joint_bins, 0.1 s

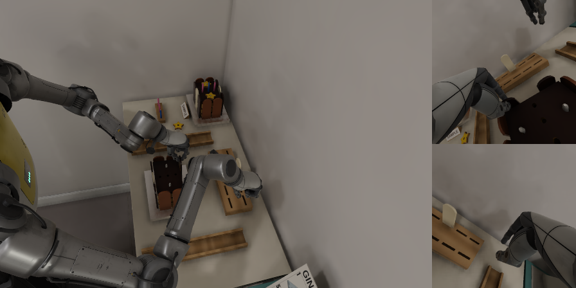R joints 37 25 -35 94 12 -86 54, 716 -189 193, 0 0 -100, 98 -20 0, 9, tips 16 33 134, 16 69 136, 7 47 80, -11 43 71. L joints 31 31 -57 115 8 -80 62, 582 76 149, 5 -2 -100, -98 17 -5, 0, tips 17 -43 133, 18 -58 134, 7 -49 68, -11 -47 60. Torso joints 929. Base. Camera 314 -623 1105, 34 56 -75, 90 -44 8

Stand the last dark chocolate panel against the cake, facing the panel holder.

128 128 128 128 128 128 128 21 128 128 128 128 128 128 128 128 128 128 128 128 128 128 128 127 127 129 128 0 128 128 128 128 128 128 128 128 128 128 128 128 128 128 128 128
